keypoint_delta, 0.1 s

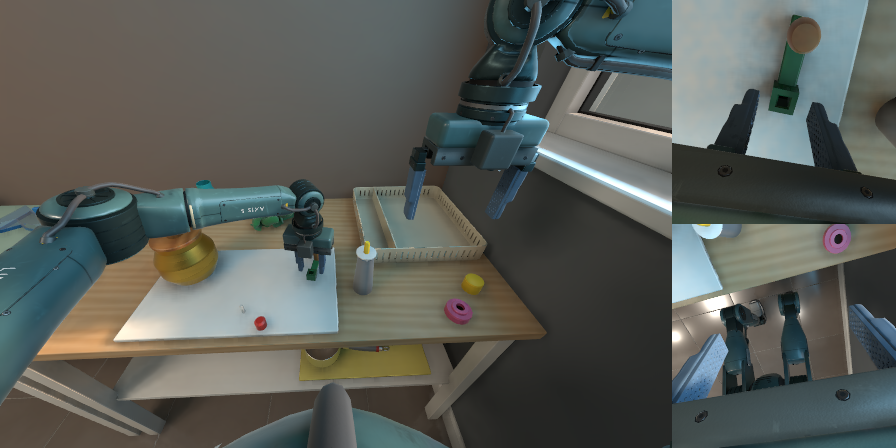R 165 173 266, 0 100 0, 100 0 1, 110. L -64 441 400, -1 100 1, 99 1 -15, 44. Base. Camera 492, 0 60 80, 100 0 0

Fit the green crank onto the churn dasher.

L500518500500500499500500500 B500500500
